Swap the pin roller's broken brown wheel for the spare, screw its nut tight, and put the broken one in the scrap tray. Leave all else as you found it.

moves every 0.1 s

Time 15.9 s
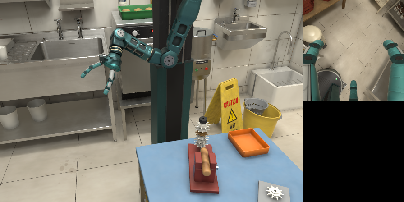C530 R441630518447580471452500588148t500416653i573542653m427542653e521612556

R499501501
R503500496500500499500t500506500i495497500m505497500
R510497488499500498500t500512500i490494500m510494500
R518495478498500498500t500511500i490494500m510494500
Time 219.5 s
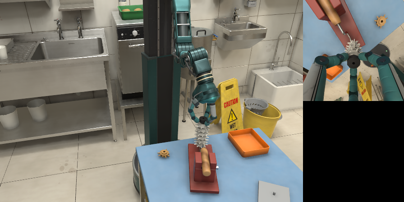C530 R551640456499600500450500587030t500477652i520511652m479512652e538600539

R499500502501448500500t500498500
R499500502500447499500i501501499
R499500502500447499500i502501500m499501500
R499499503501447499500t500499500
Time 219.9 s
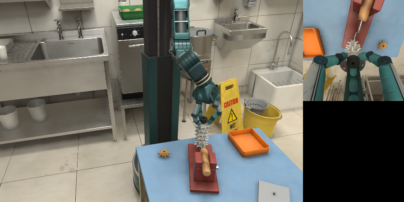C530 R551640456499600499406499535032t500475652i521512652m478512653e534593530

R500499503501450499500i502501500m499501500
R500499504500453499500
R500498505500468500500t500499500
R500498505500487500500
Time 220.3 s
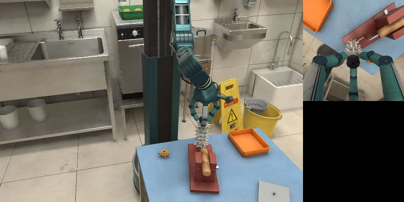C530 R551640456500600500407500464035t500474652i523513652m477513653e534581519

hold
R499498505500500500500
R499498505
Rm501499500
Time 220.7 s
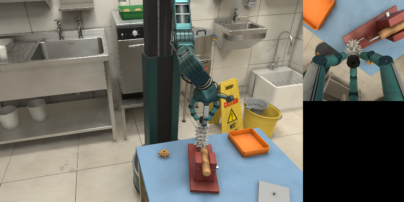C530 R551640456500600500409500459036t500473652i523513652m477513653e534580519

Rt500504501i497498501m505497500
hold
Rt500504500i496498500m505497500
R499499505500501500500t500506500i495497500m500500499
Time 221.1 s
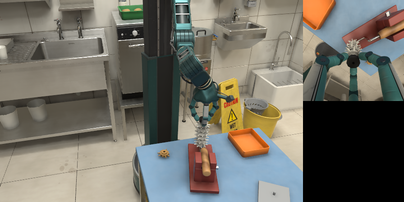C530 R551640456500600500409500459029t500477653i520512653m480511653e534580519

Rt500501500i495497500
R500499504500501499500t500502499i498499499m504498499
R500499504500503499500t500508496i491495495m512493495
R499499505500505500500t500512494i486492492m517490492
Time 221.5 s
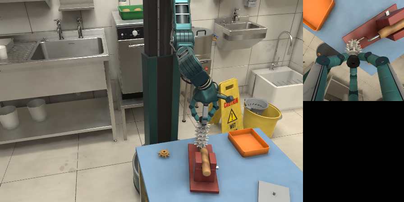C530 R551640456500600500407500462026t500478653i518510652m481511652e534580519

R499499503499519500500m516491493
R500500503499537500500
R499500502499549500500t500512495i486492493m516491492
R499500501499553500500t500514494i484491491m518489490
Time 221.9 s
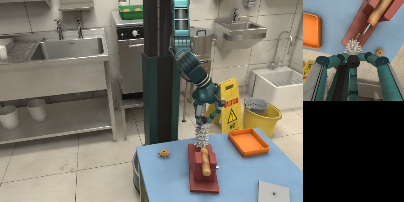C530 R551640456499600500402499518025t500479652i517510652m482511652e534590527

R499500501499553499500t500515493i482490490m520488489
R499500501499553499500
R499500501500554500500
R499500501499553500500
